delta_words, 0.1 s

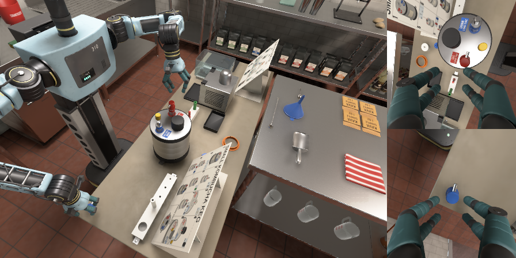R -380 843 242, 0 100 1, 100 0 6, 42, tips 19 -29 131, 19 29 131, -19 29 131, -19 -29 131. L -31 556 678, 16 96 -21, -96 20 18, 41, tips 18 29 131, 19 -29 131, -19 -29 131, -19 29 131. Base. Camera 1682, 5 78 63, 100 -7 0

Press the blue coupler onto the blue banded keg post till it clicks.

R right 0 open 1t500500500i500500500m500500500r500500500 L right 15 up 27 away 13 tipnear 13 ccw 24 tipleft 1i500500500m500500500r500500500 B500500500
